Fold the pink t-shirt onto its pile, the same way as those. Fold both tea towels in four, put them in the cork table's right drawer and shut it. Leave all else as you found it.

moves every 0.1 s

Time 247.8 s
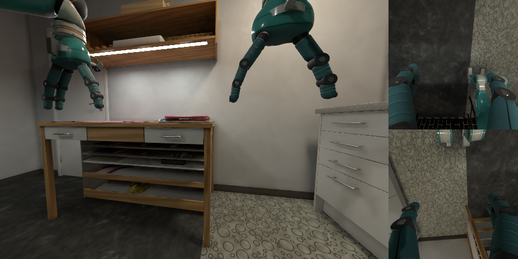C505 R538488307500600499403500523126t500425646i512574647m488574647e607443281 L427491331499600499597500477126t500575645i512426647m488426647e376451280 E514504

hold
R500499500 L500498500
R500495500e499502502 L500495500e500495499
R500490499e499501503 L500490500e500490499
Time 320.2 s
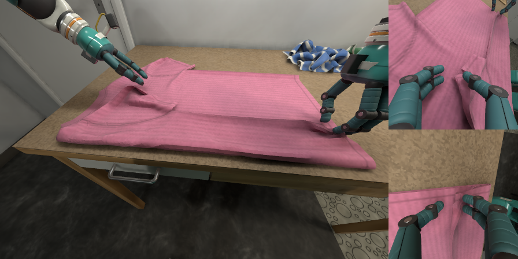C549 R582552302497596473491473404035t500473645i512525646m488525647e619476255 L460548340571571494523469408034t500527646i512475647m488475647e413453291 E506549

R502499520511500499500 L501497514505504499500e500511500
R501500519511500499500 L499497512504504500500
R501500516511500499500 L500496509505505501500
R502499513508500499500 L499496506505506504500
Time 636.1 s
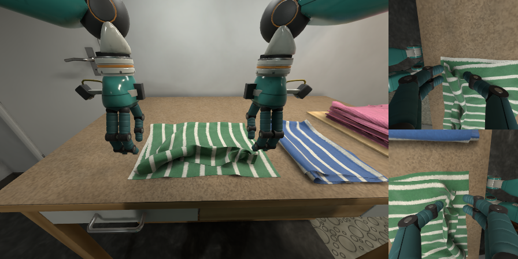C532 R539547314500599490500490401036t500473646i512526646m488526647e597468278 L465548310500599490500510599036t500527646i512474646m488474647e406466278 E500532

R508502508488500500500 L507502510488500500500
R509504510486501500500 L508504511486501500500
R507505508486500500500 L507505509486501500500
R505506505487500501500 L505506506488500500500
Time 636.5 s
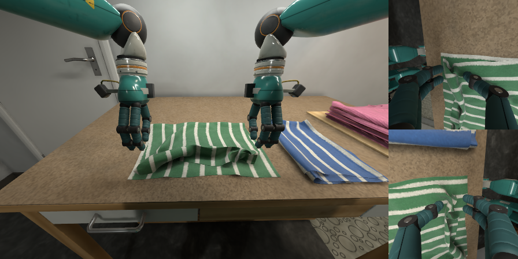C532 R543549317500596471500471404036t500473646i512526646m488526647e590472281 L468549314500595470500530595036t500527646i512474646m488474647e417471282 E500532

R503507504489500500500 L503507504490500500500
R502509503494500500500 L502509503494500500500
R501512502 L501513502
R501516501 L501516500
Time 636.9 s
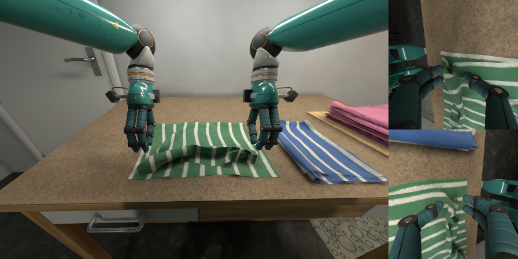C532 R544553318499592461500461408036t500473646i512526646m488526647e585477283 L469553315500592461500539592036t500527646i512474646m488474647e424476284 E500532

R501517501 L500516500
R501511500 L500510501
L500504501
hold
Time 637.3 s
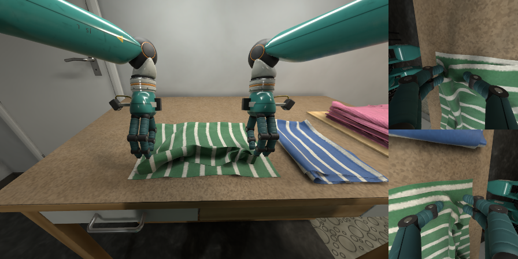C532 R544557319499592461500461408036t500473646i512526646m488526647e584480282 L469558316500592461500539592036t500527646i512474646m488474647e425479284 E500532

hold
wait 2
R500501500 L500501500
R500504500 L500504500
R500505500 L500505499
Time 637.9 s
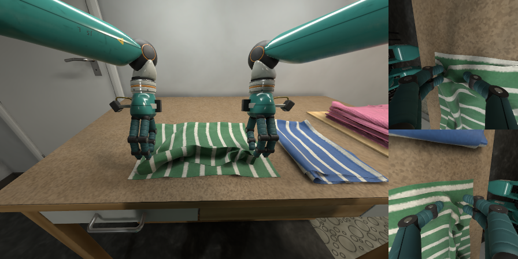C532 R544559319499592461500461408036t500473646i512526646m488526647e584480282 L469559315500592461500539592036t500527646i512474646m488474647e425479284 E500532

R500504500 L500505499
R500503500 L500503500
L500502500
L500502500
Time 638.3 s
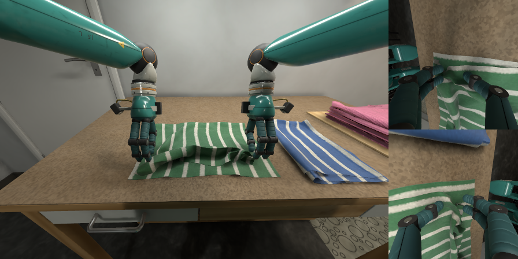C532 R544560319499592461500461408036t500473646i512526646m488526647e583481282 L469560315500592461500539592036t500527646i512474646m488474647e425480284 E500532

hold
R500501500 L500501499
hold
hold
hold
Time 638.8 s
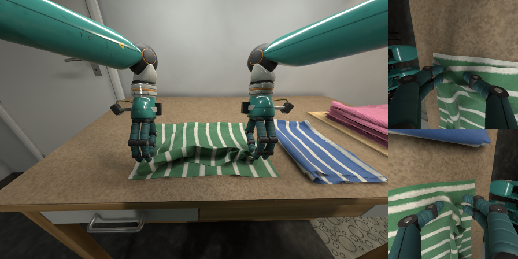C532 R544560319499592461500461408036t500473646i512526646m488526647e583481282 L469560315500592461500539592036t500527646i512474646m488474647e425480284 E500532

R500501502 L499501502
R501501504 L499501506
R501501506 L498501508
R501502507 L498502508t500501500
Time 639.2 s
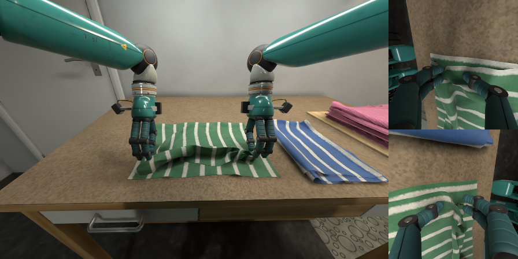C532 R544560320499592461500461408035t500474645i512526646m488526647e582482283 L469561317500592461500539592035t500526645i512474646m488474647e427481284 E500532

R501502507 L498502508
R502502506 L498502508
R502502507t500496501 L499503508t500503501
R502502507 L499503508t500504501
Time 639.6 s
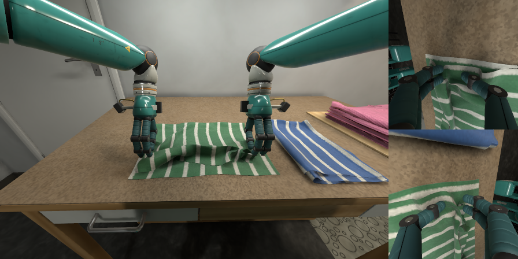C532 R545561323499592461500461408032t500476645i512526646m488526647e579483283 L468561321500592461500539592032t500523644i512474646m488474647e430482284 E500532

R502502507t500494501 L498502508t500506501
R502502508 L498502509t500508502
R502503508t500492502 L498503509t500509502
R502503508t500491502 L498503509t500510502
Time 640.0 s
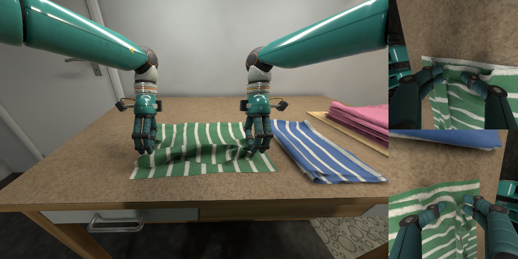C532 R545561326499592461500461408031t500478644i512526646m488526647e575484284 L467562324500592461500539592031t500522644i512474646m488474647e434483285 E500532

R503502508500500499500t500489503 L498503509
R503503509t500488503 L497503509t500512503
R503503509t500487503 L497503510t500513503
R503503509t500486503 L497504510t500514503
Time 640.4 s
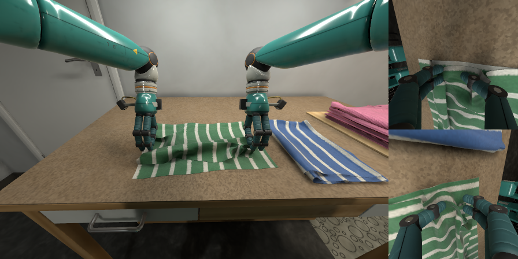C532 R546561329499592461500461408031t500478644i512526646m488526647e570485285 L466562328500592461500539592031t500522644i512474646m488474647e439485285 E500532

R503503509t500485503 L498504510t500515503
R503503509t500484503 L498504510t500516504
Rt500484503 L498504508t500517504
R502504504t500483503 Lt500518504
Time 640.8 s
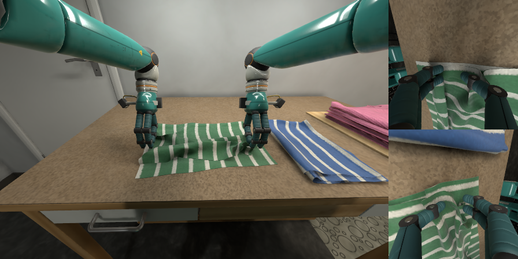C532 R547561332499592461500461408032t500477644i512526646m488526647e565486285 L466562331500592461500539592031t500523644i512474646m488474647e448487285 E500532

Rt500483503 Lt500519504
Rt500482503 Lt500519503
Rt500481503 Lt500520503
Rt500480503 Lt500521503
Rt500480503 Lt500521503
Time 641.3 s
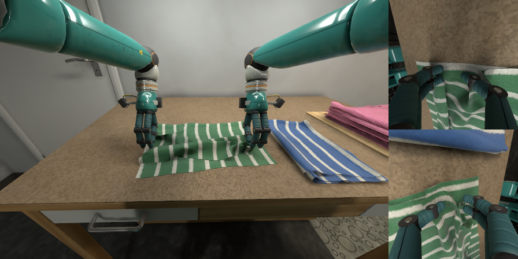C532 R547561332500592461500461408033t500476644i512526646m488526647e564486285 L466561331500592461500539592033t500524644i512474646m488474647e448487285 E500532

Rt500479503 Lt500522503
hold
Rt500479503
hold
Rt500479503
hold
Lt500521503
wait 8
Rt500480503
hold
hold
Rt500481502
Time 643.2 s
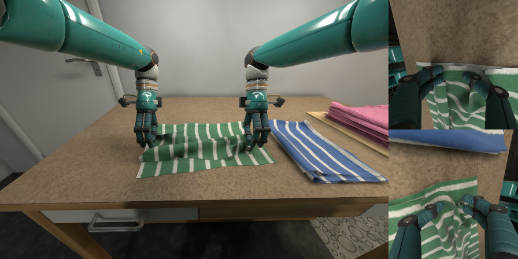C532 R547560332500592462500462408035t500474645i512526646m488526647e564486285 L466561331500592462500538592035t500526645i512474646m488474647e448486285 E500532

hold
Rt500482502
Lt500519502
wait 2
R501506498 L499502501
R501505494t500483502 L499498500
R500506491 L500496499t500515502
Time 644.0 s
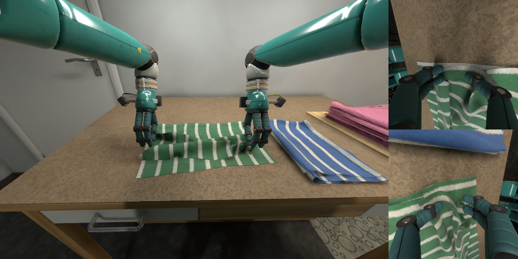C532 R547560331500593462500462407038t500470645i512526646m488526647e569485285 L466560331500592462500538592042t500534646i512474646m488474647e445485285 E500532

R500507490t500492502i500499500m500498500 L500494498t500509501
R500507488t500507499i500495499m500494498 L500493497501500500500t500503501
R499508487t500517496i500490497m500489497 L500492496503500500500t500494500
R499508487t500523494i500488496m500487496 L499493495505500500500t500487499
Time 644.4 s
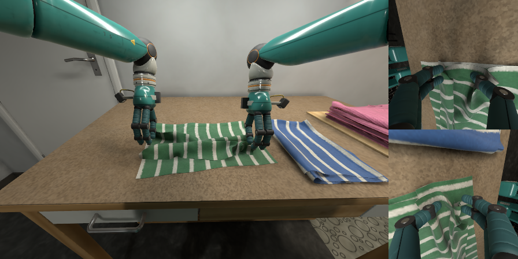C532 R546560327500593463500463407031t500473644i512522645m488521645e576484284 L466557329500593464500536593049t500540647i512474646m488474647e436481285 E500532

R499505489i500490498 L499493493507500500500t500487498
R499501491t500492503i500508502m500509502 L498494491508500500500
R499501492 L498496490508500500500
R500502493i500511503m500512503 L499497490508500500500
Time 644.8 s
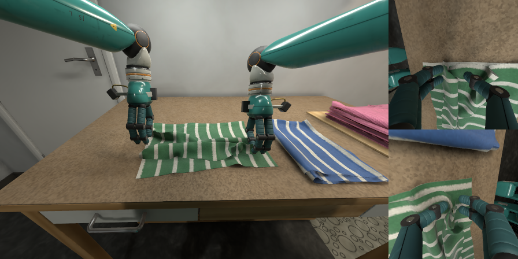C532 R546561323500592462500462408024t500479644i512521645m488521645e580484283 L465554326499597476500524597037t500528645i512474646m488474647e423475284 E500532

R499502493t500493502 L500496491508500499500t500499500
R499504492t500494502 L499496491507500499500
R499504492t500495502 L499496491507500500500
R499505491t500495502 L499496491508500500500
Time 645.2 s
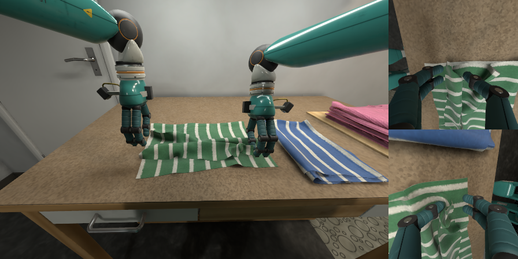C532 R546560321500593462499462407035t500474645i512526647m488526646e583483282 L465552322500599488500512599036t500527645i512474646m488474647e414470281 E500532

R499506491 L500496492508500500500
R499506493 L500498495
hold
L500501500500500500500
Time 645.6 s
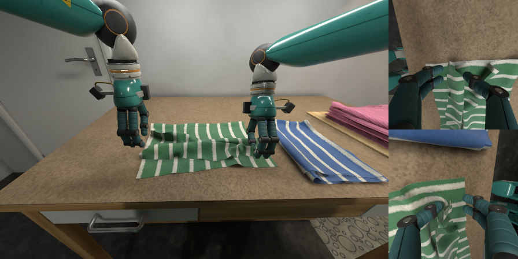C532 R545560320500593463499463407037t500472645i512526647m488526646e584483282 L465550320500600495500505600036t500527645i512474646m488474647e410468280 E500532

Rt500498501
Rt500498501
R500505495
R501499496503499500500t500499501 L504502501504500500500
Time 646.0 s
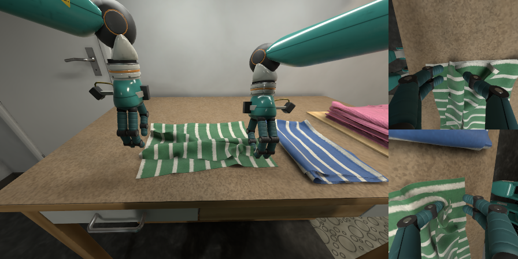C532 R545560319500593463499463407037t500472645i512526647m488526646e585482282 L465551320500600495500505600036t500527645i512474646m488474647e409467280 E500532

R503491496508499500500e521485495 L507503501508500499500
R504487498511500500500e524481494 L507502500509500499500
R504489499512500500500t500502500e522484492 L505502500509500500500
R504496498512500500500t500502499 L502505499508500500500
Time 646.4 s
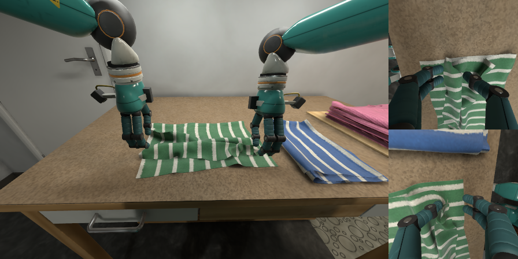C532 R547556318500597478500478403037t500471646i512526647m488526646e595476279 L467551321500600508500492600036t500527645i512474646m488474647e408467279 E500532

R504498500514500500500 L501504500507500500500
R504501499515500500500 L500505500506500500500
R505501498515500500500 L500504500506500500500
R505501498514500500500 L500503500506500500500
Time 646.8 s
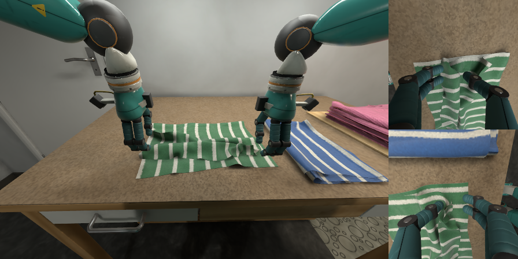C532 R549555318500600500500500400036t500473645i512526647m488526646e604472274 L468553321500598519500481598036t500527645i512474646m488474647e406467278 E500532

R504502499514499500500 L500504500506500500500
R504502499515499500500 L500505500505500500500
R503502499514500501500 L500505500505500500500
R502503499510500501500 L500506502504500500500
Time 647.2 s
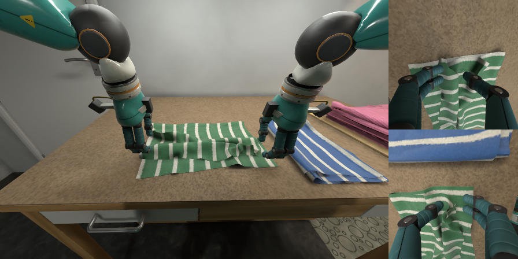C532 R550556318500598522500522402036t500473645i512526647m488526646e610471270 L468554321500596527500473596036t500527645i512474646m488474647e405468278 E500532

R501506500506500500500 L500508504503500500500e502502501
R501511500 L500511507
R500514500501500500500 L500512508
R500510500 L500509504
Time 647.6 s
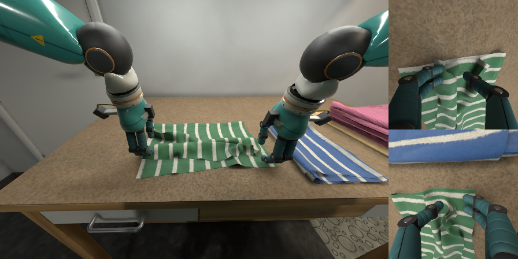C532 R551560319500596528500528404036t500473645i512526647m488526646e611474269 L468558324500596530500470596036t500527645i512474646m488474647e407470278 E500532

L500504501
hold
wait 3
R500501500
hold
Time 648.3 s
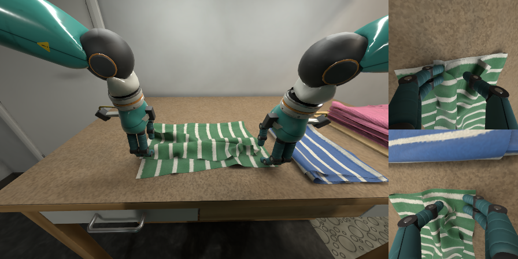C532 R551560319500596528500528404036t500473645i512526647m488526646e611475269 L468559324500596530500470596036t500527645i512474646m488474647e407470278 E500532

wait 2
R500501500 L500501500
R500502500 L500502500
R500503500 L500503500
L500503500
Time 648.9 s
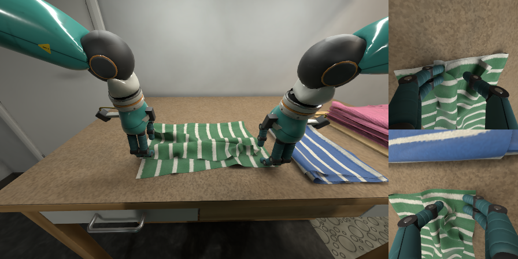C532 R551561319500596528500528404036t500473645i512526647m488526646e611475269 L468560324500596530500470596036t500527645i512474646m488474647e407471278 E500532

R501502500 L500502500
L500502500
Ri500501500
R500501500
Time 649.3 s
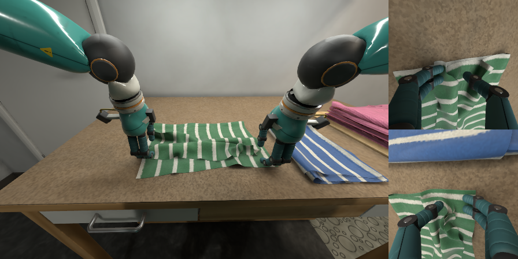C532 R551561319500596528500528404035t500473645i512525646m488525646e611475269 L468561324500596529500471596036t500527645i512474646m488474647e407471278 E500532

hold
L500500501
Rm500501501
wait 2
Ri500502500 L500502500
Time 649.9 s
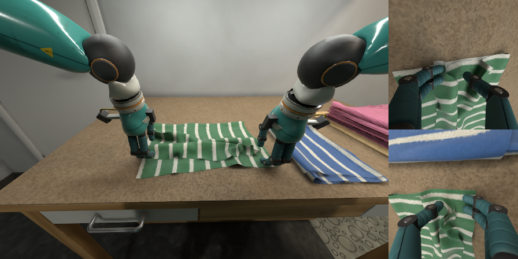C532 R551561319500596528500528404035t500473645i512525646m488525647e611475269 L468561324500596530500470596036t500527645i512474646m488474647e407471278 E500532

Rm500502500 L500503500
R501500500 L500503500
Ri500502501
R500501500i500500501
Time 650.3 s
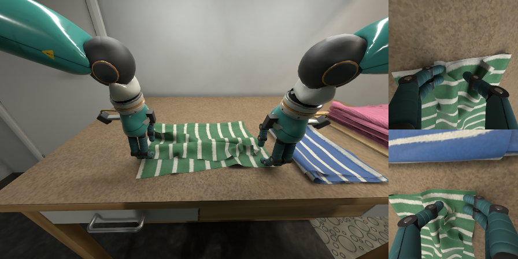C532 R551561319500596528500528404036t500473645i512526647m488526646e611475269 L468562324500596529500471596035t500527645i512474646m488474646e407472279 E500532

hold
Li500500501
Rm500502501
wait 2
R499501499 L500501499
R499501497 L500501496
R499501495 L500501494i500498500
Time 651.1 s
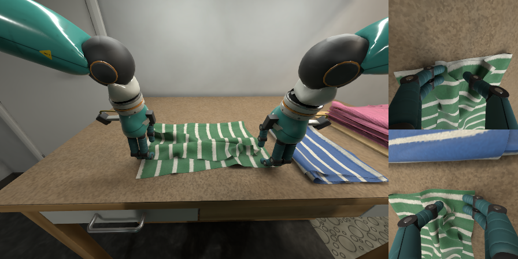C532 R551561318500596528500528404035t500473645i512525647m488525647e611475269 L468562323500596529500471596034t500527645i512476647m488475646e407472278 E500532

R498501494i500501500 L499502493m500498501
R498501494 L499502493i500497501
R498502494 L499502492i500496501m500497501
R499502495i500502500 L499502492m500496501
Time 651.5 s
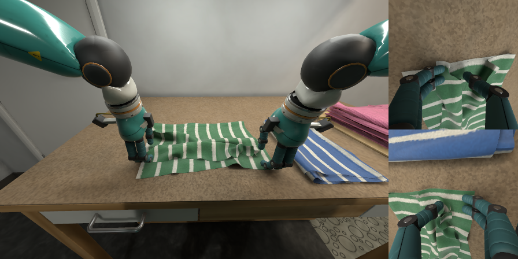C532 R550561315500596528500528404034t500473645i512524646m488524646e611475269 L467562320500595530500470595034t500527645i512476646m488476646e406472278 E500532

R499502494m500504501 L499503492i500495501
R498501494i500503500m500505501 L500503492m500495501
R498501494i500504500m500506501 L499503492i500494501
R498502494i500504501m500507501 L499503492m500494501
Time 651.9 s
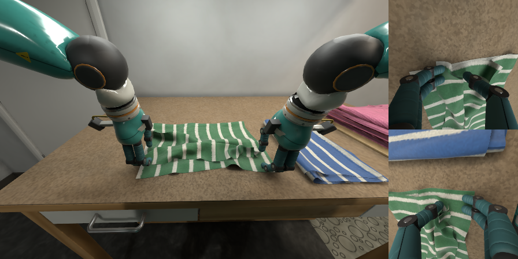C532 R550561313500596528500528404034t500473645i512525646m488523646e612475268 L467562317500595530500470595033t500527645i512476646m488476646e405472277 E500532

R498502494i500504501 L499503492
R498502494m500508501 L499503491i500493501m500493501
R498502494i500505501m500509501 L499503491i500492502m500493502
R498502493m500509502 L499503491m500492502
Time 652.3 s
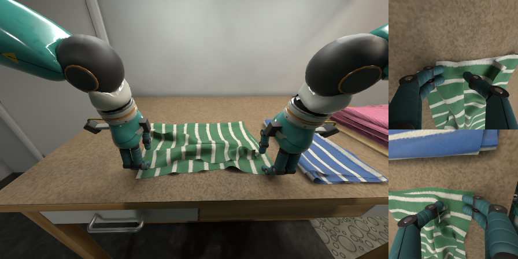C532 R549561311500596528500528404034t500473645i512524646m488524646e612476268 L467562314500595530500470595034t500527645i512476646m488476646e404472277 E500532

R498502493i500506502m500509502 L499504491i500492502
R499502494m500509502 L499504493i500492502m500492502
Ri500506502 L499504495m500491502
Ri500507502m500510502 Li500491502
